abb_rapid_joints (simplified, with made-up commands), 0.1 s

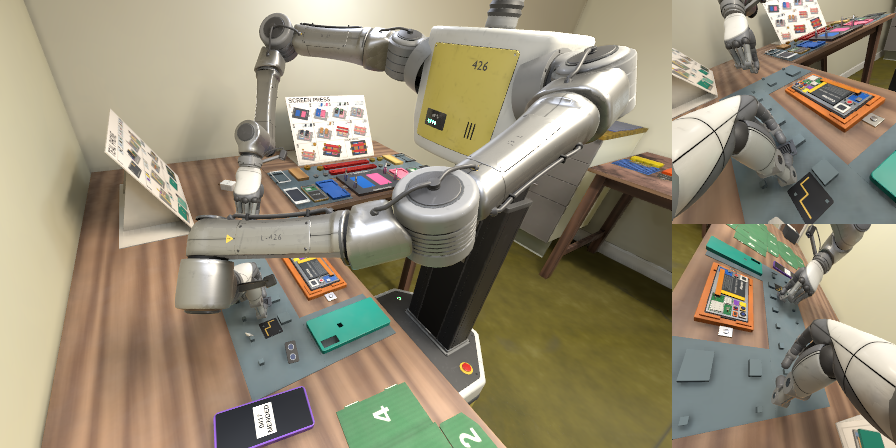R joints 77 69 -123 108 1 0 74, 546 -240 52, 0 0 -100, 50 87 0, 4, tips 17 36 122, 18 66 124, 7 47 79, -11 43 71. L joints 66 21 -72 51 121 -75 -68, 612 26 12, -34 3 -94, 25 96 -7, 8, tips 17 -33 122, 18 -68 124, 7 -47 77, -11 -44 68. Torso joints 736. Base. Camera 744 495 528, -45 -71 -54, -86 50 7
T_ROB_R: MoveAbsJ [77.0,68.7,-123.5,108.0,0.6,-0.3,74.4], v10, fine, tool0;
T_ROB_R: g_MoveTo 4.2;
T_ROB_R: Set_thumb [17.3,35.9,122.1];
T_ROB_R: Set_index [18.4,65.7,123.5];
T_ROB_R: Set_middle [7.2,46.9,79.5];
T_ROB_R: Set_ring [-10.6,43.4,71.1];
T_ROB_L: MoveAbsJ [66.3,20.9,-72.5,51.3,120.8,-75.4,-68.5], v10, fine, tool0;
T_ROB_L: g_MoveTo 8.2;
T_ROB_L: Set_thumb [16.7,-32.9,122.4];
T_ROB_L: Set_index [18.3,-67.9,123.7];
T_ROB_L: Set_middle [6.8,-46.6,76.6];
T_ROB_L: Set_ring [-10.8,-43.5,68.1];
Set_torso [735.6];
Set_base [0.0,0.0,0.0];

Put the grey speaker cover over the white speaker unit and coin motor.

T_ROB_R: MoveAbsJ [77.0,68.8,-123.5,108.1,0.6,-0.4,74.4], v10, fine, tool0;
T_ROB_R: g_MoveTo 4.6;
T_ROB_R: Set_thumb [17.6,35.2,122.1];
T_ROB_R: Set_index [18.1,65.5,123.5];
T_ROB_R: Set_middle [7.1,47.3,78.9];
T_ROB_R: Set_ring [-10.6,43.4,71.2];
T_ROB_L: MoveAbsJ [66.7,25.2,-73.5,60.1,120.7,-71.2,-63.4], v400, fine, tool0;
T_ROB_L: g_MoveTo 5.8;
T_ROB_L: Set_thumb [16.8,-34.1,122.0];
T_ROB_L: Set_index [18.4,-66.2,123.0];
T_ROB_L: Set_middle [6.8,-46.6,76.5];
T_ROB_L: Set_ring [-10.9,-43.5,68.0];
Set_base [-0.1,0.0,0.0];
